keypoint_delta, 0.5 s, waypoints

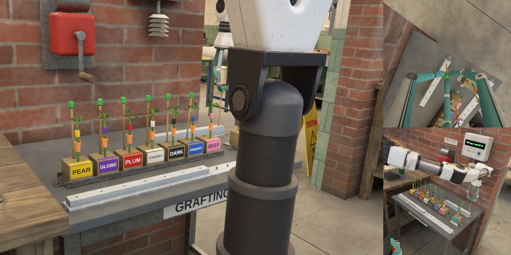R 126 218 1365, 0 100 0, 60 0 -80, 14, tips 0 -13 199, 12 7 198, -11 6 198. Camera 401, 1 27 96, 100 -5 0

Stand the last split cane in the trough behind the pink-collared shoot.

R498501500509500490492501512t500512497i486492496m514492496
